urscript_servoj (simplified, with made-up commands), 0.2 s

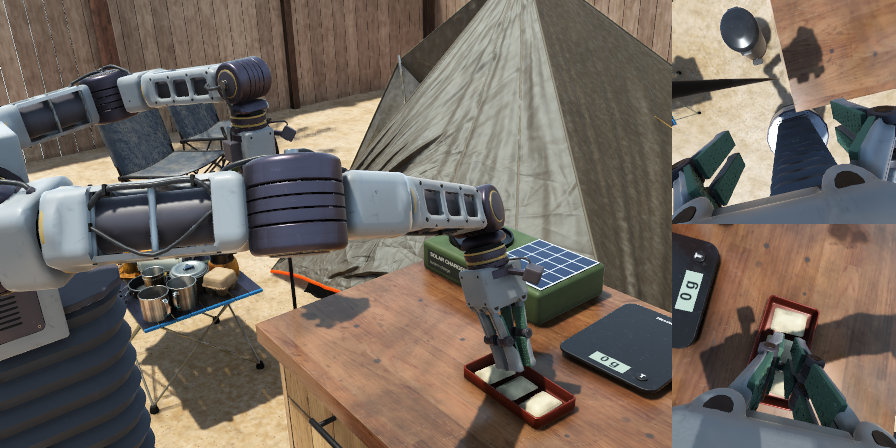R joints 101 46 -123 70 -95 79 -61, 666 -492 63, -3 -40 -92, -100 7 0, 12. L joints 93 23 -83 99 -86 98 -104, 508 -15 229, 0 0 -100, 0 -100 0, 112. Torso joints 370. Camera -7 -1035 652, 51 77 -39, 81 -58 -7
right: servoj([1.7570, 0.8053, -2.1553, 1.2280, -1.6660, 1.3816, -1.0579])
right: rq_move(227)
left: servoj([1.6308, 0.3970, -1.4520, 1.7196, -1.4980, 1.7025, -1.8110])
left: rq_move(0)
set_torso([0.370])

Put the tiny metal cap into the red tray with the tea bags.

right: servoj([1.7498, 0.8007, -2.1548, 1.2221, -1.6655, 1.3769, -1.0576])
right: rq_move(255)
